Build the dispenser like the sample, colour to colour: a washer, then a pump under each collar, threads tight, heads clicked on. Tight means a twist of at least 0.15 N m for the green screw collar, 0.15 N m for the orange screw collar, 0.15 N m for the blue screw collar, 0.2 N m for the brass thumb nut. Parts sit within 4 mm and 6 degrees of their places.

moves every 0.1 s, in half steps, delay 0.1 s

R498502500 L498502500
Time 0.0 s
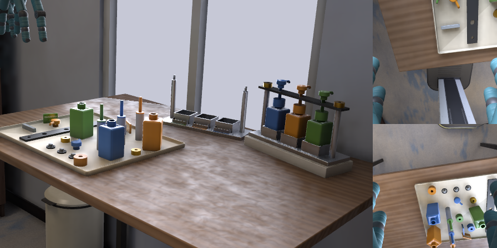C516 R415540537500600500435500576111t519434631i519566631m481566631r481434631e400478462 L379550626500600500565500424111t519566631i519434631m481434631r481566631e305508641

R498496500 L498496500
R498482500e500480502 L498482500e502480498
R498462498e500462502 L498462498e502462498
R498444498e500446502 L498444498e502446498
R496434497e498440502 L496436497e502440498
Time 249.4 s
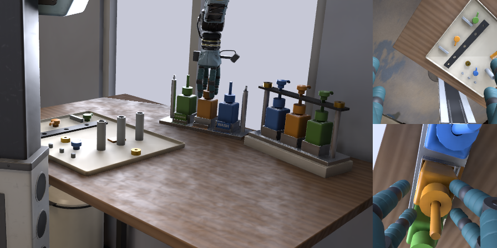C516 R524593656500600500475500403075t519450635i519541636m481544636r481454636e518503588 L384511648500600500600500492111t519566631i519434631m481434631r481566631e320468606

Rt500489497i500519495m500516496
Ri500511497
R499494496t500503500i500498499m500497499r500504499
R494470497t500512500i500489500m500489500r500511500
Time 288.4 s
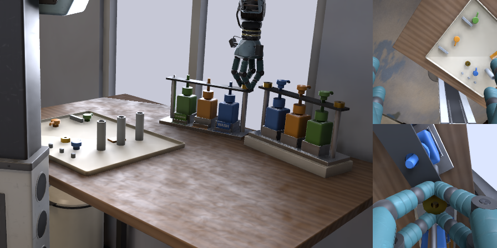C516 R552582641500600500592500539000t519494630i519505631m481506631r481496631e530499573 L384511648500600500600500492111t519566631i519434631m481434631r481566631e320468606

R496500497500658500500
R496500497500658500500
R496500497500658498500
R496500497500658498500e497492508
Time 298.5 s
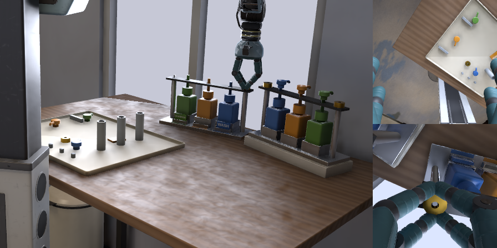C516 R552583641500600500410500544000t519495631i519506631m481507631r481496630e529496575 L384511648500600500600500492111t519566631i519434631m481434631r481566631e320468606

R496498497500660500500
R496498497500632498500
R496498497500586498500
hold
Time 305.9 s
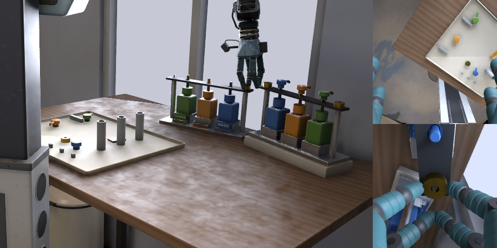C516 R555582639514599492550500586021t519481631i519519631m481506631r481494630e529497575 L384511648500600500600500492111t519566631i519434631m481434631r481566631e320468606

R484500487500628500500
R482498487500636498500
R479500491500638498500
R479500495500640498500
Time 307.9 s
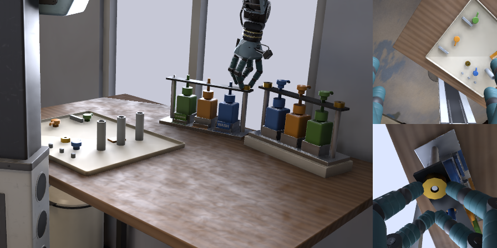C516 R549582645492599514412500453020t519481631i519518631m481506631r481494630e531496571 L384511648500600500600500492111t519566631i519434631m481434631r481566631e320468606

hold
hold
hold
hold
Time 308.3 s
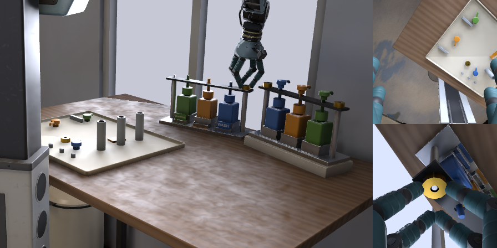C516 R550582645494599514408500462020t519481631i519518631m481506631r481494630e531495571 L384511648500600500600500492111t519566631i519434631m481434631r481566631e320468606

R496500497500504500500
R500500500500524500500
R504500501500550500500
R506498499500570498500
R508498499500576498500
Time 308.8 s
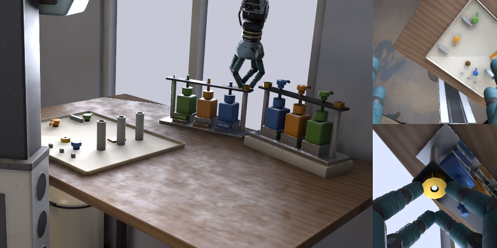C516 R551582645497599515402500481020t519481631i519518631m481506631r481494630e532495570 L384511648500600500600500492111t519566631i519434631m481434631r481566631e320468606

R506498499500556500500
R502498498500532500500
hold
hold
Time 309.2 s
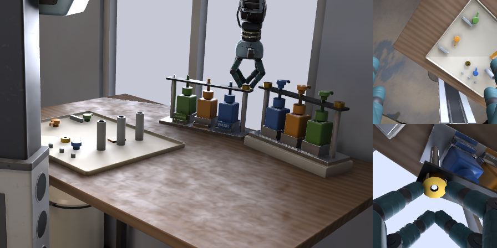C516 R552582646501599516400500506020t519481631i519518631m481506631r481494630e532494570 L384511648500600500600500492111t519566631i519434631m481434631r481566631e320468606

R498500498500502500500
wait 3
Rt500515494i499478491m500478488r500521488
R498500498500504500500t500526487i500463478m500465473r500534474
R499500496500518500500t500532481i500455467m500459461r500541462
R501498496500534500500
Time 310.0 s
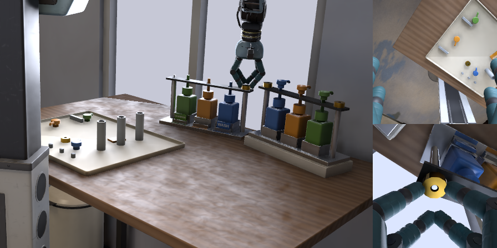C516 R552582646501599516400500507018t518483630i519517631m481504630r481495630e532494570 L384511648500600500600500492111t519566631i519434631m481434631r481566631e320468606

R503498496500546498500m500459461
R503498494500552498500r500541462
R503498494500556498500
R503498494500556500500e497502504
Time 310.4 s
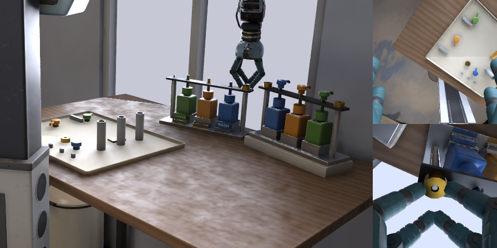C516 R553582645505599515405500530017t518483630i519517631m481504630r481495630e532494570 L384511648500600500600500492111t519566631i519434631m481434631r481566631e320468606

R503500494500556500500
R503500494500554500500
R501498494500540500500
R499498496500524500500i499455466
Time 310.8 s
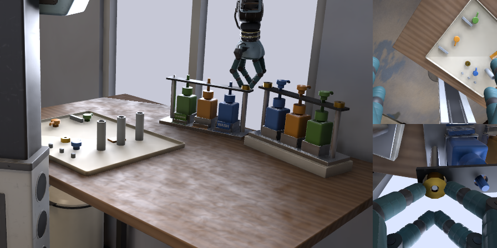C516 R554582645509599513417500556017t517483630i519517631m481504630r481495630e532494571 L384511648500600500600500492111t519566631i519434631m481434631r481566631e320468606

hold
hold
hold
Rt501526485i500462471m500460463r500541463
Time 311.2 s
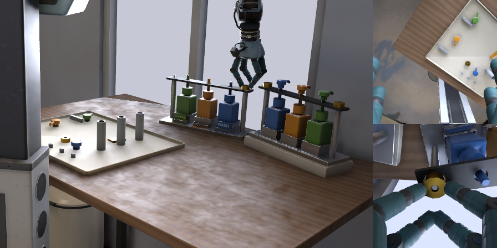C516 R554581645510599512421500562009t517486628i519512629m481504630r481495630e532494571 L384510648500600500600500492111t519566631i519434631m481434631r481566631e320468606

Rt501527484i500461469m500459461r500541461
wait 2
R500506498
R500506498500510500500
R503506496500526498500
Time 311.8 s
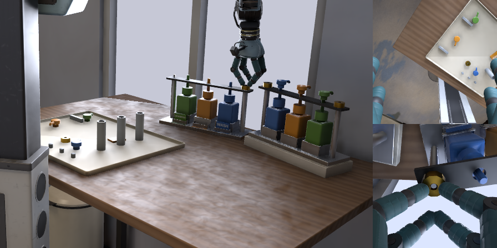C516 R554581644509599512421500562009t517487628i519512629m481504630r481495630e531494571 L384511648500600500600500492111t519566631i519434631m481434631r481566631e320468606

R505506495500542498500
R505506493500552498500
R505506493500556500500
R505506493500558500500
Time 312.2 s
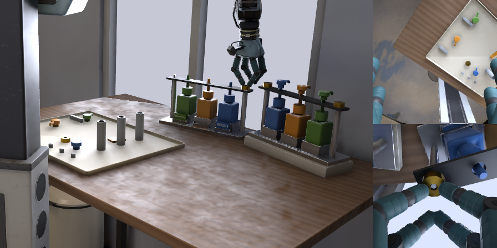C516 R554581644512599510435500576009t517486628i519512629m481504630r481495630e531494571 L383511648500600500600500492111t519566631i519434631m481434631r481566631e320468606

R505506493500560500500
R504506490500560498500
R503508492500552498500
R501508492
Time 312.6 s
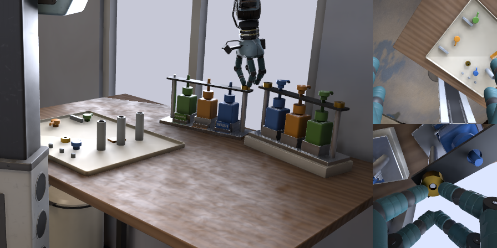C516 R555581643514599506461500592009t516485629i519511628m481504630r481495630e531493573 L383511648500600500600500492111t519566631i519434631m481434631r481566631e320468606

hold
Ri500463471r500541462
hold
hold
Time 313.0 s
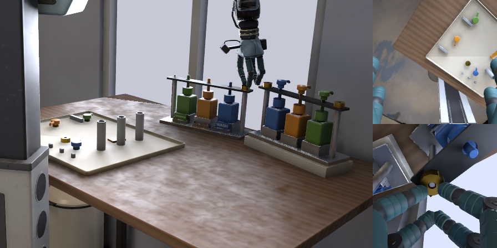C516 R555581642515599505470500595009t515485629i519511628m481504630r481495630e531493573 L383511648500600500600500492111t519566631i519434631m481434631r481566631e320468606

R500508498m500460462
Rt503521489i500473482m500470476r500530476
Rt502504498i500495498m500497495r500503495
Rt502490502i500514503m500520501r500481501
Rt502487502i500517503m500522501r500479501
Rt502486503i500521504m500519502r500482502
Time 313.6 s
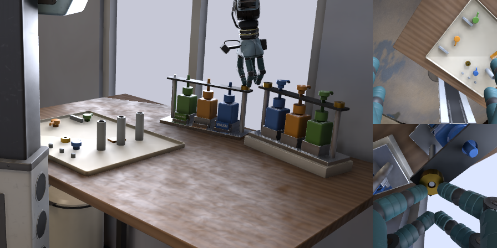C516 R556581643515599505471500596013t517484629i519514628m481512630r481487629e530493573 L384511648500600500600500492111t519566631i519434631m481434631r481566631e320468606

Rt502486503i500511502
Rt502488502i500503500
R497498495t501498500i500499500
R487478494500496500500t500503499
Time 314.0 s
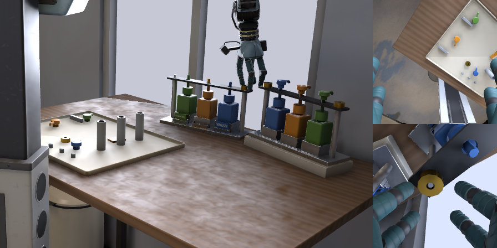C516 R556582642515599504472500596043t519468632i519528631m481526631r481474631e530494573 L384511648500600500600500492111t519566631i519434631m481434631r481566631e320468606

R469462489500490502500t500505499
R429462477497472504500e523482457
R390474464495456503500t500502500e524488449
R359494456493440503500
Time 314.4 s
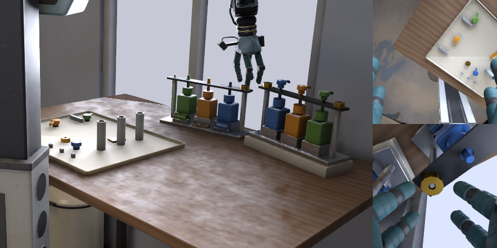C516 R550577641514599505464500593038t519473631i519527631m481526631r481474631e533491567 L384511648500600500600500492111t519566631i519434631m481434631r481566631e320468606

R344506451495434505500
R338518448495430505500
R336524448495430505500
R334530448495430505500
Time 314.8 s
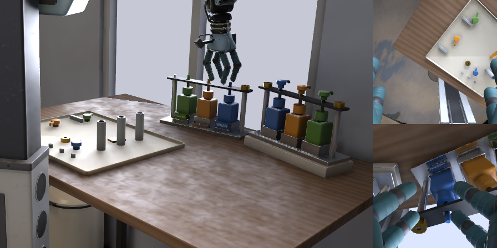C516 R526578633510599507434502575037t519473631i519527631m481526631r481474631e535491561 L384510648500600500600500492111t519566631i519434631m481434631r481566631e320468606

R334532448495428505500
R336534448497428506500
R336536448497430506500
R336538448499430506500
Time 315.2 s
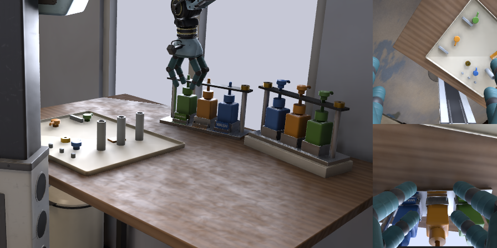C516 R501583626506599508411502545037t519474631i519527631m481526631r481474631e534493565 L384511648500600500600500492111t519566631i519434631m481434631r481566631e320468606

R338540448499430506500e468534562
R338542448501430504500
R338542448501430504500
R338544448503430505500
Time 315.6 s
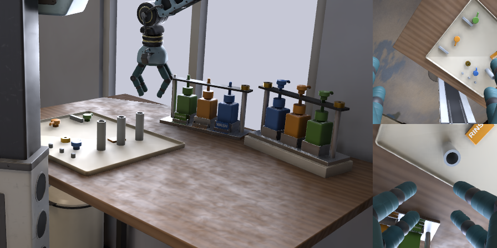C516 R475589618501600509400500508037t519474631i519527631m481526631r481474631e528498576 L384511648500600500600500492111t519566631i519434631m481434631r481566631e320468606

R340544448503430505500
R340546448505432505500e417560578
R342548449506432503500
R344552449506434503500
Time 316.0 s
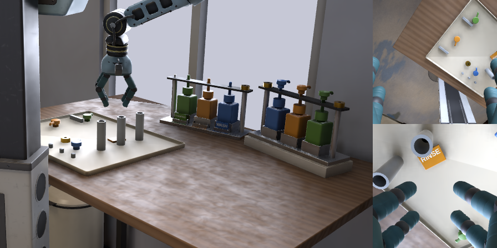C516 R450596610496599510404499471037t519474631i519527631m481526631r481474631e516507589 L383511648500600500600500492111t519566631i519434631m481434631r481566631e320468606

R350552450508436503500
R373550458506446503500e396550546
R402546466506458503500e414538531
R440532480504474503500
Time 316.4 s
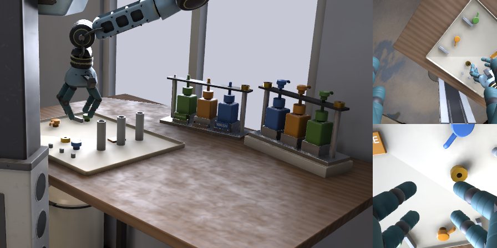C516 R428603603492599511419500441037t519474631i519527631m481526631r481474631e499516597 L383511648500600500600500492111t519566631i519434631m481434631r481566631e320468606

hold
R491508494
hold
hold
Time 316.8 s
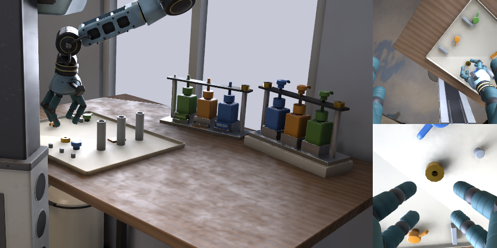C516 R422606601490599512424500434037t519474631i519527631m481526631r481474631e495518598 L383511648500600500600500492111t519566631i519434631m481434631r481566631e320468606

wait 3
R502502498
hold
hold
R502502498
hold
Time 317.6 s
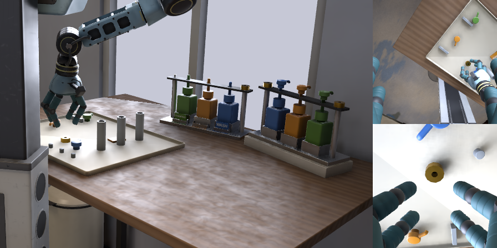C516 R422607601490599512424500435037t519474631i519527631m481526631r481474631e496518598 L383511648500600500600500492111t519566631i519434631m481434631r481566631e320468606

hold
R500520500
R498538502
R495552503
R495554503
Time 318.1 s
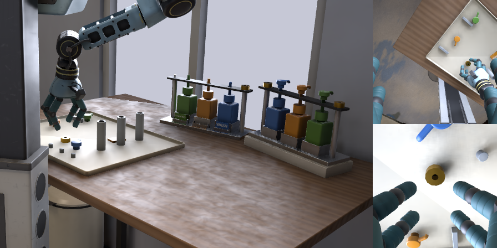C516 R422611602490599511424500435037t519474631i519527631m481526631r481474631e494520597 L383511648500600500600500492111t519566631i519434631m481434631r481566631e320468606

R495546503
R498536502502498500500
R498524500
hold
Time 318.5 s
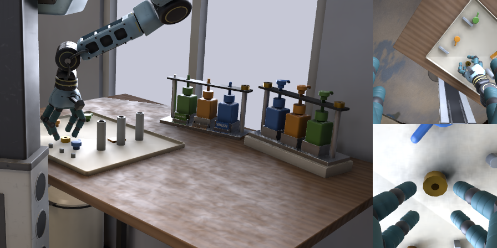C516 R421617602490599512425500434037t519474631i519527631m481526631r481474631e492524596 L383511648500600500600500492111t519566631i519434631m481434631r481566631e320468606

R500506498500500500500
hold
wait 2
Rt500504500i500495500m500496500r500504500
hold
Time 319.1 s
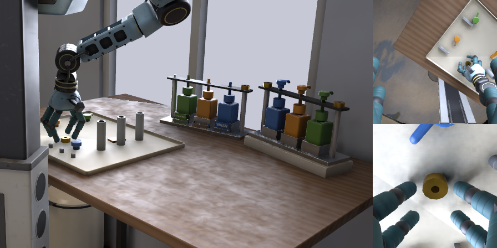C516 R421618602490599512425500434037t519474631i519527631m481526631r481474631e492524596 L383511648500600500600500492111t519566631i519434631m481434631r481566631e320468606

Rt500505500i500495500m500496500r500504500
Rt500504500i500495500m500496500r500504500
Rt500504500i500495500m500496500r500504500
Rt500504500i500495500m500496500r500504500
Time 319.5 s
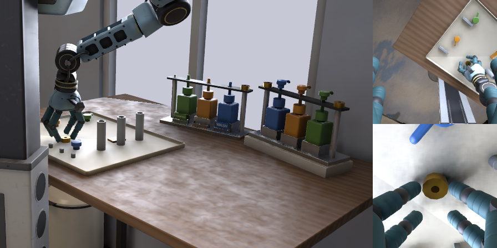C516 R421618602490599512425500434025t519479631i519521631m481521631r481479631e492524596 L383511648500600500600500492111t519566631i519434631m481434631r481566631e320468606

Rt500499500i500501500m500496500r500504500
Rt500499500m500496500r500504500
Ri500500499m500496500r500504500
Rm500496500r500504500
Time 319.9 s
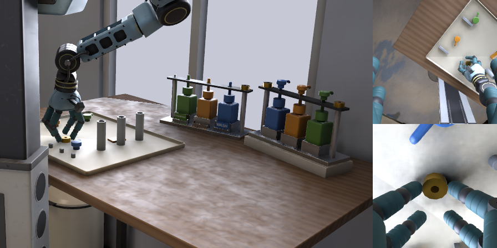C516 R421618602490599512425500434025t519479631i519521631m481517631r481484631e492524596 L383511648500600500600500492111t519566631i519434631m481434631r481566631e320468606

Rm500496500r500504500
Rm500496500r500504500
Ri500501500m500496500r500504500
Rm500496500r500504500
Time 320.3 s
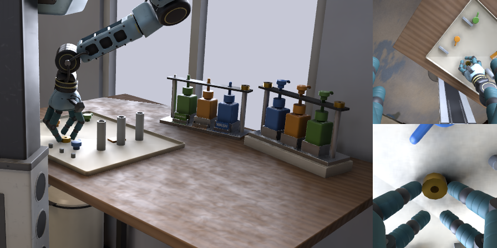C516 R421618602490599512425500434025t519479631i519521631m481512631r481488631e492524596 L383511648500600500600500492111t519566631i519434631m481434631r481566631e320468606

Rm500496500r500504500
Rm500501500r500504500
Rr500504500
Rr500504500
